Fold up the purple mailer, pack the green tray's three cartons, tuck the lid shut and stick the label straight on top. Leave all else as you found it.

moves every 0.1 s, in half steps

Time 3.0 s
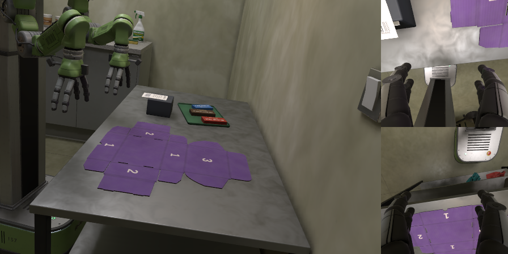C520 R414597525500600500519500598126t518426647i518574647m482574647r482426647e361562574 L439598601500600500481500402126t518574647i518426647m482426647r482574647e390553658

R498498502 L498498502
B500498500
B501492502
B501484504
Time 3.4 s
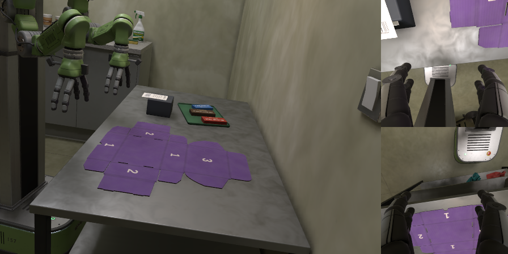C520 R414596525500600500519500598126t518426647i518574647m482574647r482426647e361561573 L439598600500600500482500402126t518574647i518426647m482426647r482574647e390553657

L498500498 B502475505
B502467506
B503460508
B504454509
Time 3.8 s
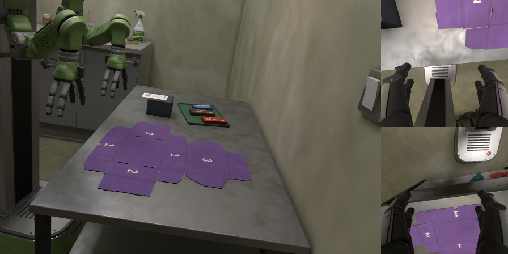C520 R415596511500600500517500599126t518426647i518574647m482574647r482426647e361561561 L438598587500600500483500401126t518574647i518426647m482426647r482574647e388553645

B505448510
R500500500 B505444511
B505440513
B505438513
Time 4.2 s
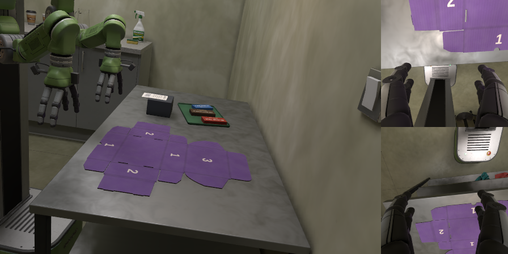C520 R417597489500600500513500599126t518426647i518574647m482574647r482426647e361562538 L437598566500600500487500401126t518574647i518426647m482426647r482574647e386553623

B505436513
B505436513
B505438513
B505440512
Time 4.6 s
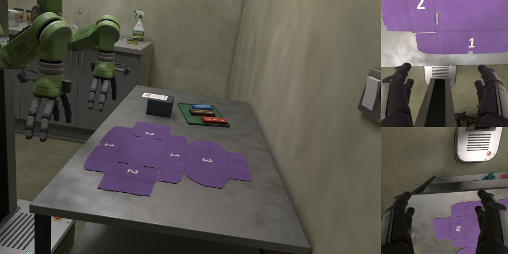C520 R419597465500600500509500600126t518426647i518574647m482574647r482426647e362561512 L436598542500600500491500400126t518574647i518426647m482426647r482574647e383553598

B505443511
B504447511
B504452510
B503458508
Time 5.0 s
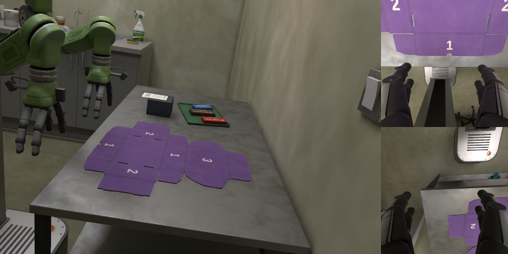C520 R422597445500600500506500600126t518426647i518574647m482574647r482426647e363561490 L437598523500600500494500400126t518574647i518426647m482426647r482574647e382553576

B503464507
B502472506
B502480504
B501489502
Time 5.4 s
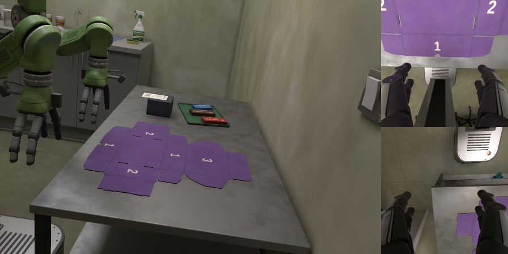C520 R424597436500600500505500600126t518426647i518574647m482574647r482426647e364561478 L437598513500600500495500400126t518574647i518426647m482426647r482574647e381553565

hold
hold
hold
hold
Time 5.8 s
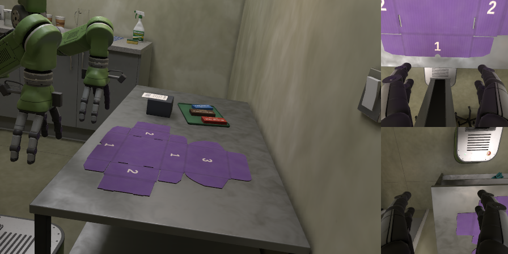C520 R424596436500600500505500600126t518426647i518574647m482574647r482426647e364561477 L437598514500600500495500400126t518574647i518426647m482426647r482574647e381553564

hold
R523506509502500500500t500502500i500499500m500499500r500501500 L502504514498500500500t500498500i500502500m500502500r500498500
R550512522t500507500i500493500m500493500r500507500e526496489 L508510535494500499500t500493500i500507500m500507500r500493500e492520519
R572516535504500499500t500512500i500488500m500488500r500512500e540492485 L513516554492500501500t500488500i500512500m500512500r500488500e487526527
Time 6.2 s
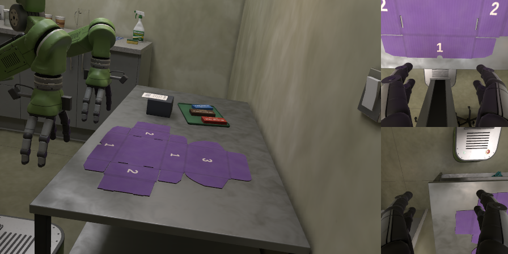C520 R430599438499600501505499600122t518431647i518569647m482569647r482431647e367561475 L439599518500600497495497400122t518569647i518431647m482431647r482569647e380555566

R587518543504500499500t500511500i500489500m500489500r500511500e523494491 L516518564490500501500t500489500i500511500m500511500r500489500e484524530
R597518546504500499500t500509499i500490499m500490499r500510499e561494483 L516520568490500501500t500491500i500511500m500511500r500489500e490510519
R599520547506500499500t500506500i500489500m500489500r500511500 L516520566490500501500t500494500i500511500m500511500r500489500
R597522544506500497500t500504500i500489500m500489500r500511500e572506487 L516520566490500499500t500495500i500511500m500511500r500489500e490504515
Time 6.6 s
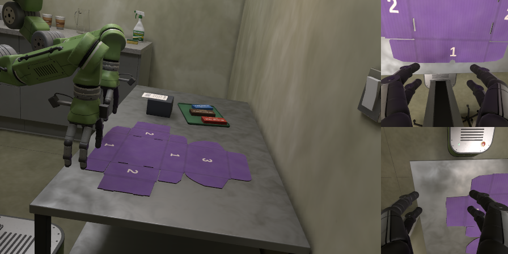C520 R451603448499600505505495600097t518443647i518555647m482555647r482445647e380560472 L443604532499599490495490401096t518557647i518445647m482445647r482555647e377559572

R598522542506500497500t500505500i500488500m500488500r500512500 L518520567490500499500t500495500i500511500m500511500r500489500
R597522544506500497500t500507500i500489500m500489500r500511500 L516520566490500499500t500494500i500511500m500511500r500489500
R597520544506500497500t500508500i500489500m500489500r500511500 L516520566490500501500t500492500i500511500m500511500r500489500
R595522546504500497500t500508500i500488500m500488500r500512500 L516520566490500501500t500491500i500512500m500512500r500488500
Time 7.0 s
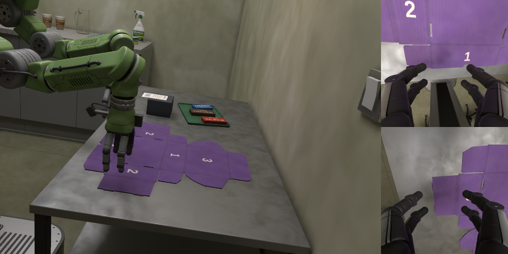C520 R471608457499600510505491599075t518451647i518542647m482542647r482458647e396560470 L447608545499598482495482402076t518549647i518458647m482458647r482542647e374560576

R597522544504500497500t500509500i500488500m500488500r500512500 L518520567490500501500t500491500i500512500m500512500r500488500
R597522544506500497500t500509500i500488500m500488500r500512500 L518520567492500499500t500491500i500512500m500512500r500488500
R598520542506502497500t500509500i500488500m500488500r500512500 L518520567492500499500t500492500i500512500m500512500r500488500
R597522544506502497500t500511500i500494500m500494500r500506500 L516522566490500501500t500490500i500507500m500507500r500493500
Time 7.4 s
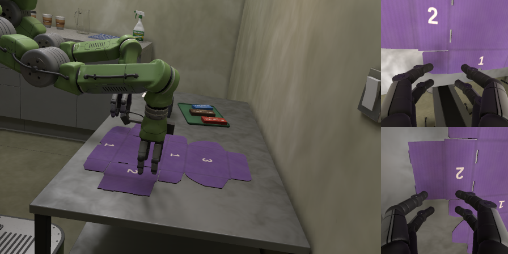C520 R492613466499599514505487599051t518462647i518528647m482528647r482472647e414557470 L451613559499597475495475403051t518539647i518472647m482472647r482528647e375562578

R592520542504500497500t500512500i500494500m500494500r500506500 L514520562490500501500t500488500i500506500m500506500r500494500
R563512530502500496500t500512500i500496500m500496500r500504500 L509512543t500488500i500504500m500504500r500496500
R530504516t500503500i500494499m500494499r500506499 L503506521t500497499i500506499m500506499r500494499
R507500505t500512496i500479493m500479493r500521493 L499500506t500488496i500521493m500521493r500479493
